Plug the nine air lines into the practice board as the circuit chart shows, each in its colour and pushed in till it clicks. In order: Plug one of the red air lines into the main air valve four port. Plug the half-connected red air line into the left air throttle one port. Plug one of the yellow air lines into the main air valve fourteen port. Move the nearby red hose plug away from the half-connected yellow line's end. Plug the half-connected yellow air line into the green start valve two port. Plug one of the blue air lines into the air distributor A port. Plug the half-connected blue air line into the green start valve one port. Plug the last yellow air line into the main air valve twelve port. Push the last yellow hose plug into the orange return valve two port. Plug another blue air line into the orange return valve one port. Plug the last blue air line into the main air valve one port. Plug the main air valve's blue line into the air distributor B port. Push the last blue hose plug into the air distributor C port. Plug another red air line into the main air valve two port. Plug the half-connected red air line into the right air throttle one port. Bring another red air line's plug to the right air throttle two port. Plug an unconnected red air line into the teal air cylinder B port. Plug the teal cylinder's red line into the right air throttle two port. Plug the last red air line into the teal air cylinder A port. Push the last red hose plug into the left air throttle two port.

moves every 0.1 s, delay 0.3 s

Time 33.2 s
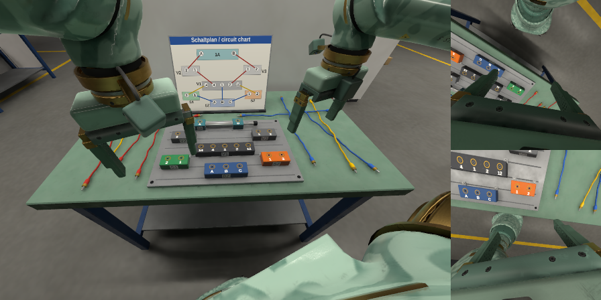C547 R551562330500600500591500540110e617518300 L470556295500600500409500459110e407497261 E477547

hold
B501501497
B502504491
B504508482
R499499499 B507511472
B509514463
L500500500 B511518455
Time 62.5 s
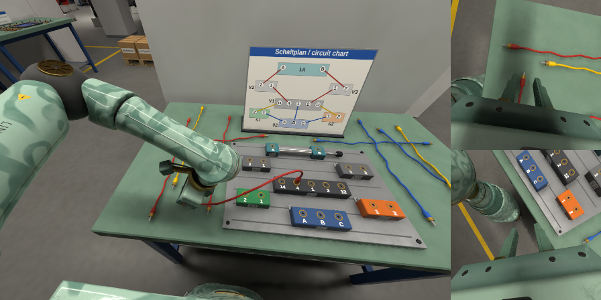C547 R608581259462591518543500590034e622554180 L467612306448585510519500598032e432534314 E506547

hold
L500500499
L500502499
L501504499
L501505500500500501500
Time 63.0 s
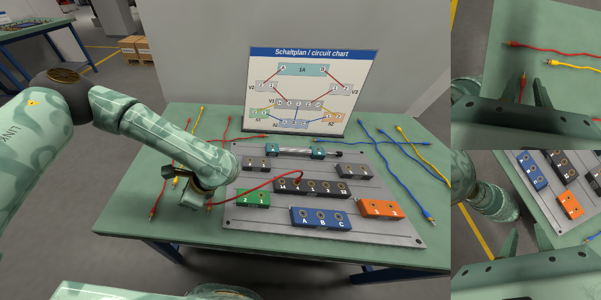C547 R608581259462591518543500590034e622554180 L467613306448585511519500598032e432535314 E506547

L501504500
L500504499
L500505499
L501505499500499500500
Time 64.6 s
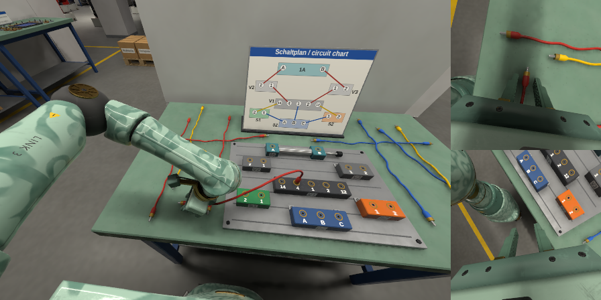C547 R608581259462591518543500590034e622554180 L468622305447584510519500598032e434542314 E506547

L500500500
hold
hold
L499500499
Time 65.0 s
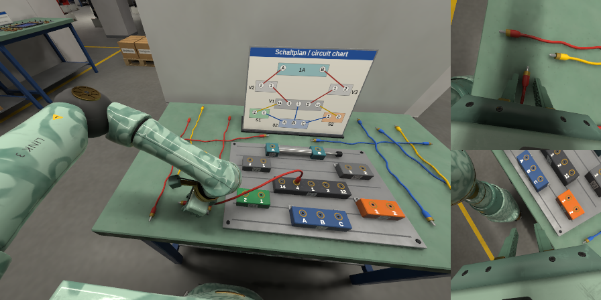C547 R608581259462591518543500590034e622554180 L468622306447584510519500598032e435543314 E506547

hold
hold
L499500499500500500469
hold
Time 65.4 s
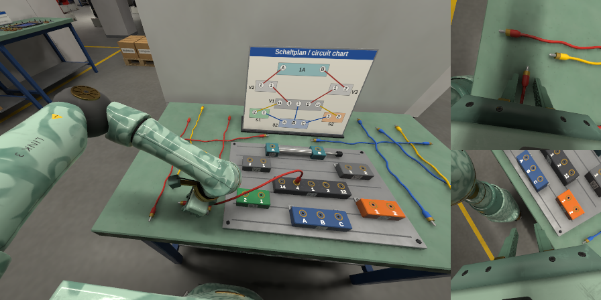C547 R608581259462591518543500590034e622554180 L468622306447584510519500598031e434543314 E506547

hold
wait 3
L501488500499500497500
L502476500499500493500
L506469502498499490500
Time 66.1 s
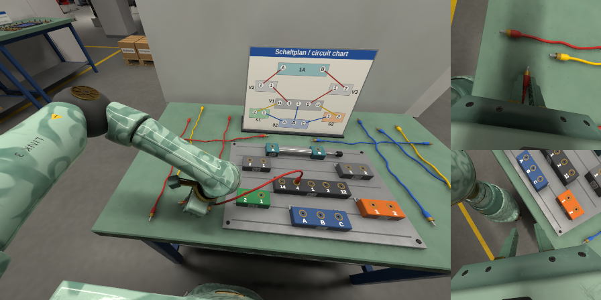C547 R608581259462591518543500590034e622554180 L468622305447584510519500598013e434543314 E506547

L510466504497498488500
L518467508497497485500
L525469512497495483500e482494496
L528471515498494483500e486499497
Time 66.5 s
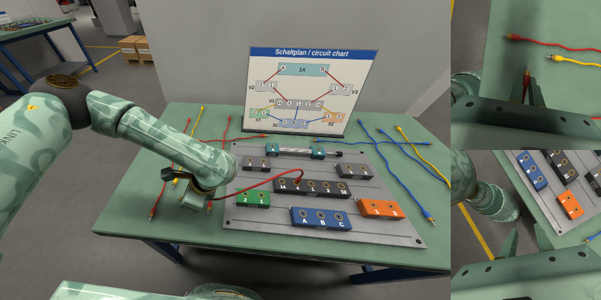C547 R608581259462591518543500590034e622554180 L470612306458590507518500598013e426534313 E506547

L530474515498495482500
L532479516498495482500
L534484518499494482500
L536489519499494482500
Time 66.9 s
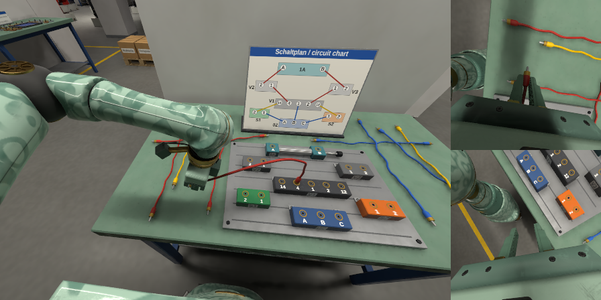C547 R608581259462591518543500590034e622554180 L481598312482598502511500599013e420532312 E506547

L538492519500495482500
L539496520500494481500
L540499521500494481500
L541500522501494482500
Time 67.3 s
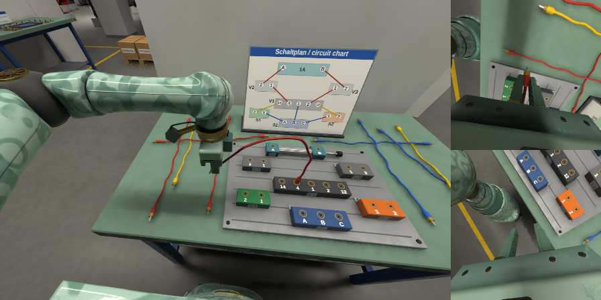C547 R608581259462591518543500590034e622554180 L497591320509600499502501600013e421537312 E506547

L541502522502494482500
L540504522502494482500
L539507522502494482500
L536514522503494482500
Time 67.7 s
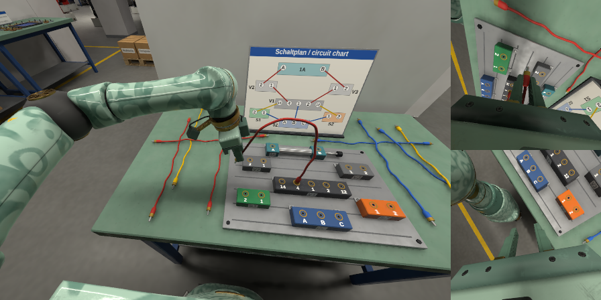C547 R608581259462591518543500590034e622554180 L514590330535594502493501600013e426548313 E506547

L532520520503495484500
L521522512502496490500
L509521504502498495500
L502513501
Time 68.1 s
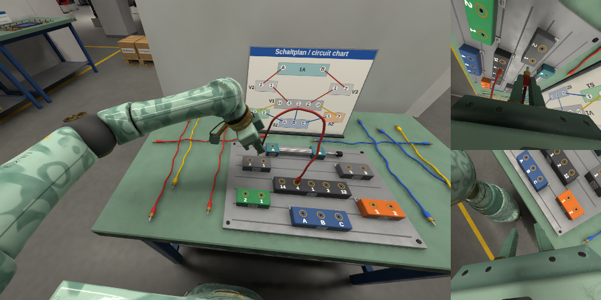C547 R608581259462591518543500590034e622554180 L531595340558581508485501599013e432561311 E506547

hold
hold
hold
hold
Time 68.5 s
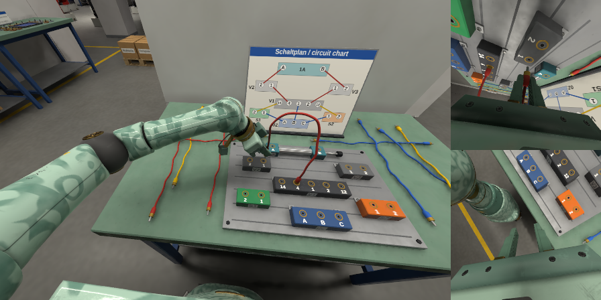C547 R608581259462591518543500590034e622554180 L535601343564576511483500598013e433566309 E506547

L500500499
hold
L500501499
L500503499
L500505499
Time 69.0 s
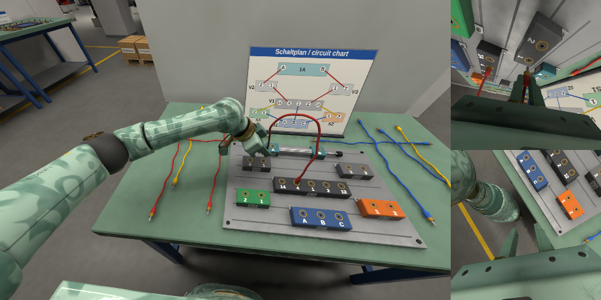C547 R608581259462591518543500590034e622554180 L535602342563576511483500599013e433566309 E506547

L499505500
L499505500
L500505500
L500505499
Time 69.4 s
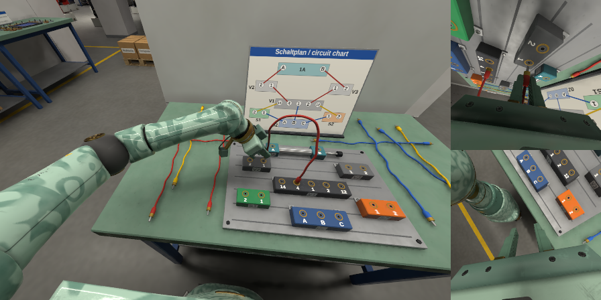C547 R608581259462591518543500590034e622554180 L535604342563576511483500599013e433567309 E506547

L500505499
L499505500
L499507500
L500508500
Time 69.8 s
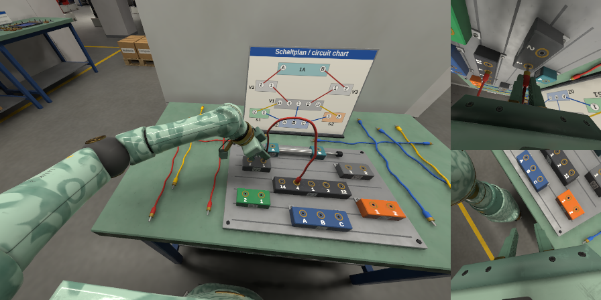C547 R608581259462591518543500590034e622554180 L535605342564576512483499599013e433568308 E506547

L500500500
hold
hold
hold
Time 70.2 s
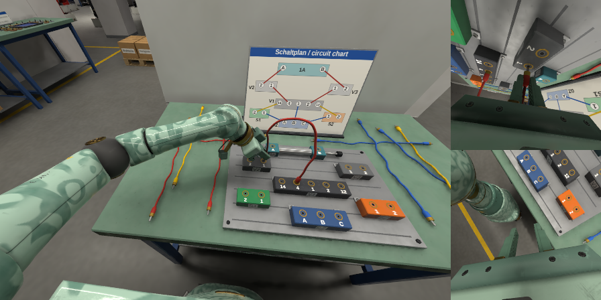C547 R608581259462591518543500590034e622554180 L535605342564576512483500599013e433568308 E506547

hold
hold
hold
L500499500
L499498500
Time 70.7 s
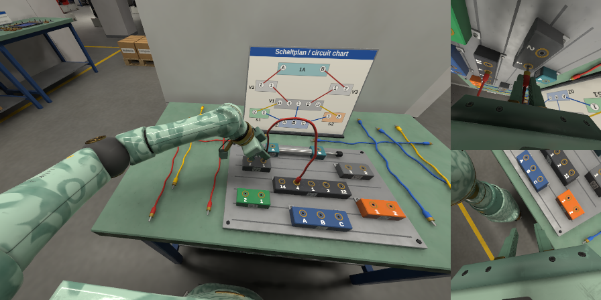C547 R608581259462591518543500590034e622554180 L535605342564576511483500599013e433568308 E506547

L498498500
L498500500
L499503499
L500505499
L500505500
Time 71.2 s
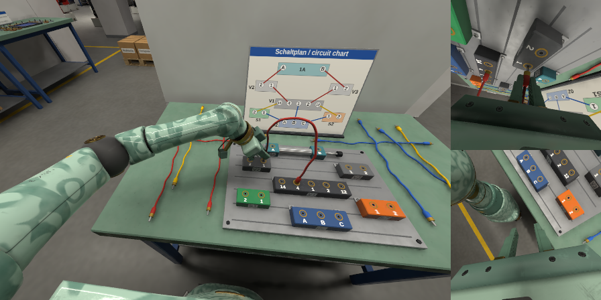C547 R608581259462591518543500590034e622554180 L534605342563576511483500599013e433568308 E506547

L500505500
L500504500
hold
hold
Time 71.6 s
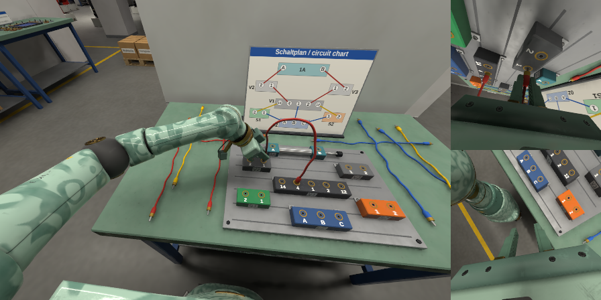C547 R608581259462591518543500590034e623554180 L534606342564576511483500599013e433569308 E506547

hold
L500509500
L500513500
L500516500
L500518500
L500519500
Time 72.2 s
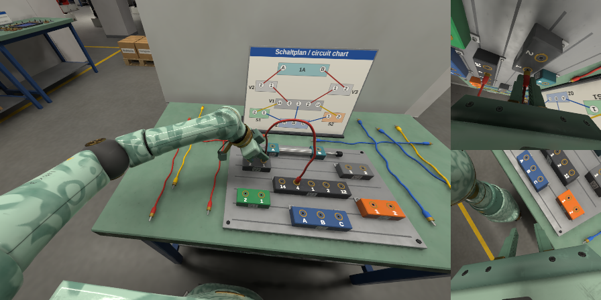C547 R608581259462591518543500590034e623554180 L534607342564576512483500599013e433570308 E506547

hold
hold
L500516501498500505500
L501513501498500507500
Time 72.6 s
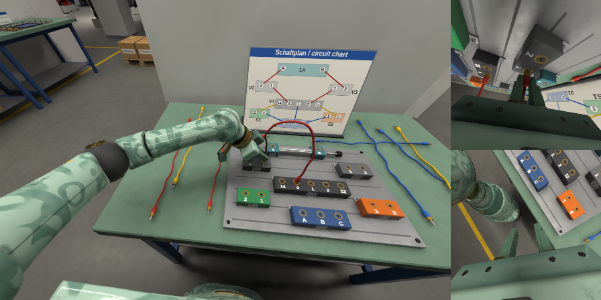C547 R608581259462591518543500590034e623554180 L534608343566574512483499598013e432570308 E506547

L501509501498500507500
L501506500499500506500
hold
L500505500
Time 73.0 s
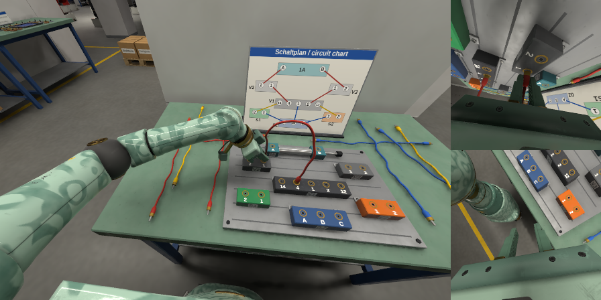C547 R608581259462591518543500590034e622554180 L534608342561578511483500599013e434568309 E506547

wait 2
L500508500
L500511500
L499515500
L499517500
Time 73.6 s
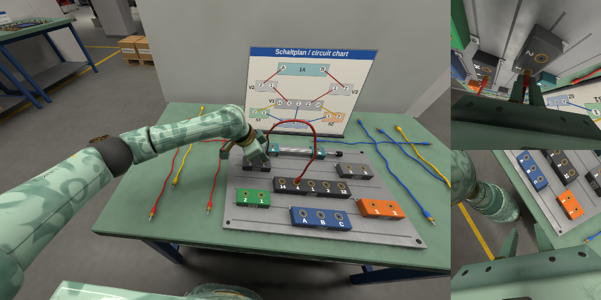C547 R608581259462591518543500590034e623554180 L534608342560579511483500599013e435567309 E506547

L500517500
L500515500
hold
hold
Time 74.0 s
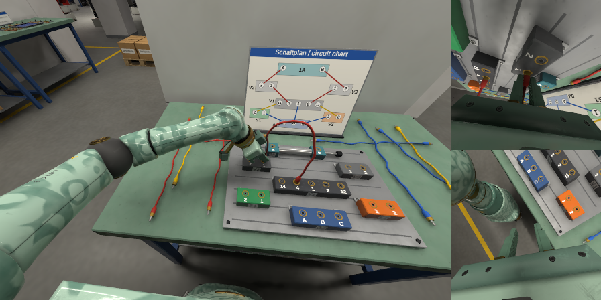C547 R608581259462591518543500590034e623554180 L535609343561579511483499599013e435569309 E506547

L500511500
L500507500
L500502500
L500499500
L500498500
hold
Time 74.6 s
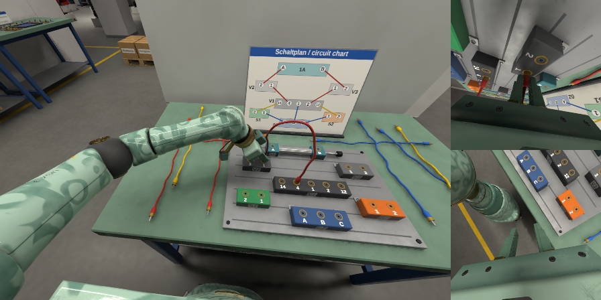C547 R608581259462591518543500590034e622554180 L534609342560579511483500599013e435568308 E506547

hold
L500499499500500500500
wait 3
L500499500500500500514
hold
hold
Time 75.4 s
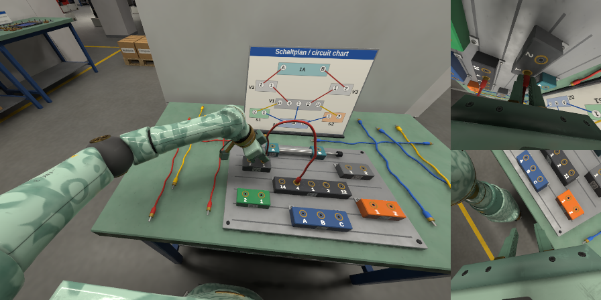C547 R608581259462591518543500590034e622554179 L534609342559580510483500599013e435568308 E506547

L499501499
L496498499
L488490498
L479485497500500501516
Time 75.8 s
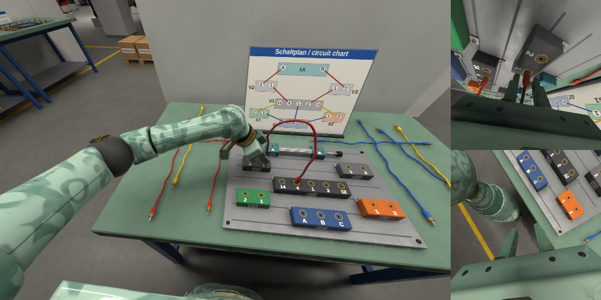C547 R608581259462591518543500590034e622554180 L534609342559580510483500599027e435567309 E506547

L471486496500498503500
L466492495499496506500
L460504494497493510500
L456513494496490512500
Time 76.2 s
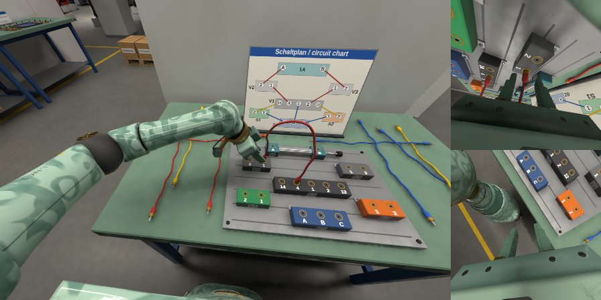C547 R608581259462591518543500590034e622554180 L526603341557581511481499598043e427564309 E506547

L455516493496489513500
L456515493495489514500
L457514493494489514500
L460511494494490514500
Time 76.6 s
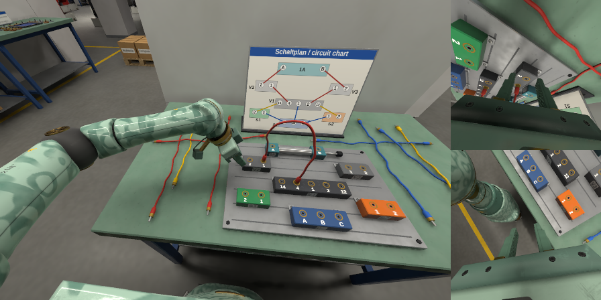C547 R608581259462591518543500590034e622554180 L507607338542590514468500595043e416560307 E506547

L463508494493490514500
L465506493493490515500
L467504493492490514500
L469501494492490514500
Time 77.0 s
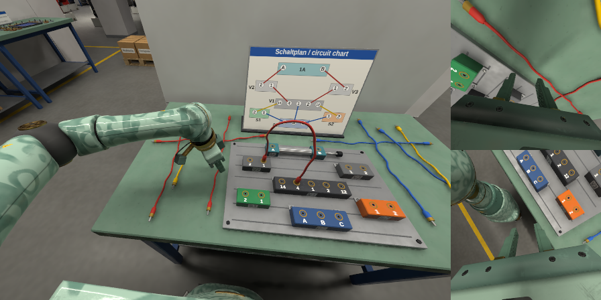C547 R608581259462591518543500590034e622554180 L490612335521597511453500588043e410555307 E506547

L472499494491491514500
L474498494490491513500
L476497494490491513500
L477496494490491513500
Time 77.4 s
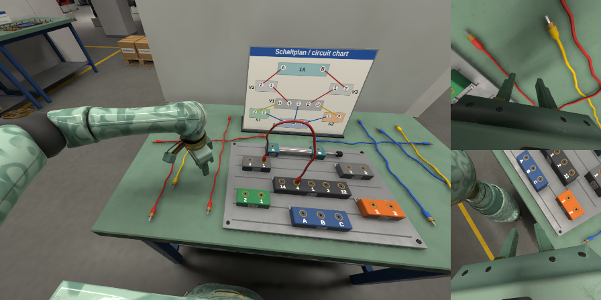C547 R608581259462591518543500590034e622554180 L476613332499600500441500581043e410549308 E506547

L479494495489491512500
L481492496489492512500
L483491497488493512500
L484490497488493511500
